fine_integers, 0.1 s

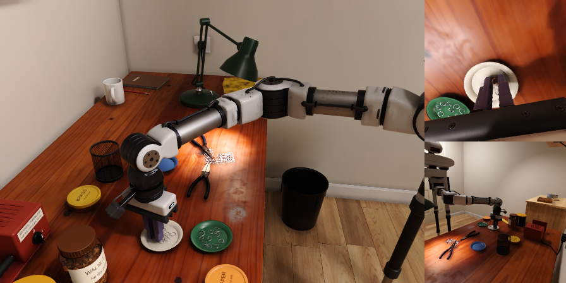R 828 152 19, -3 0 -100, 95 -30 -3, 12. Camera 610 672 596, 14 -85 -51, -99 -16 0
82844,15175,1932,-25189,-18461,350,1158

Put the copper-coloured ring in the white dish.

82843,15183,1772,-25188,-18466,336,2158
